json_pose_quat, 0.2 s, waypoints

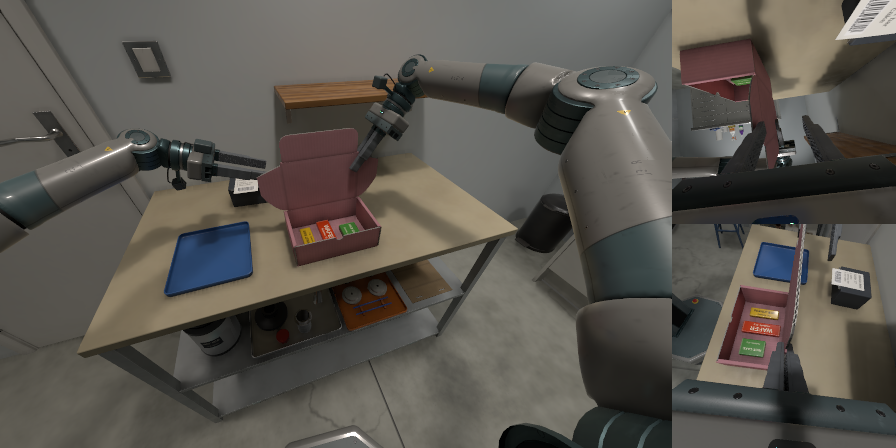R 723 -193 184, -7 58 -81, 99 12 0, 3. L 740 60 191, 11 -93 -34, 99 12 0, 64. Base. Camera 140 -18 484, 74 -16 -65, -21 -98 0
{"right": {"position": [0.723, -0.193, 0.184], "rotation": [0.230, -0.631, -0.712, -0.204], "gripper": 0.003}, "left": {"position": [0.740, 0.060, 0.191], "rotation": [0.430, 0.544, 0.611, -0.382], "gripper": 0.064}, "base": [0.000, 0.000, 0.000]}

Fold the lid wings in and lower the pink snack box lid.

{"right": {"position": [0.723, -0.193, 0.185], "gripper": 0.000}, "left": {"position": [0.716, 0.056, 0.191], "rotation": [0.431, 0.541, 0.614, -0.381]}}
